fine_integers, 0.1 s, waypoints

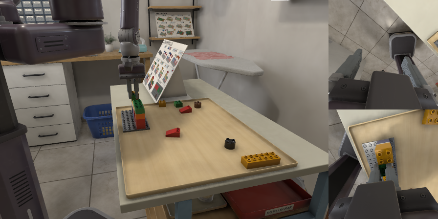R 311 -129 92, 0 0 -100, 70 -71 0, 15. L 410 263 312, -1 0 -100, -27 -96 0, 94. Base. Camera -341 -677 362, 79 49 -37, 52 -85 -2
31061,-12917,9242,-29066,-11878,4,1505,40988,26295,31156,31104,-4300,-94,9400,0,0,0

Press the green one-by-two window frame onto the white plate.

31052,-12924,9262,-28999,-11978,85,2503,41057,26309,31127,31096,-4383,-64,9400,25,-36,12
